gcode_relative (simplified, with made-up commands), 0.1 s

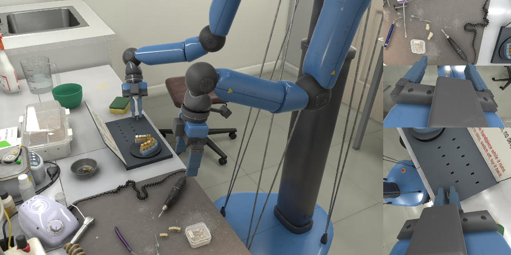R 454 -334 34, 18 53 -83, 95 -32 0, 15. L 482 157 164, 17 -3 -98, -19 -98 0, 94. Base. Camera 795 811 716, -38 -76 -53, -89 45 -1

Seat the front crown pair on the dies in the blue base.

T1 G91 G1 X0.0 Y0.0 Z0.0 A0.0 B0.0 C0.0 S0.0
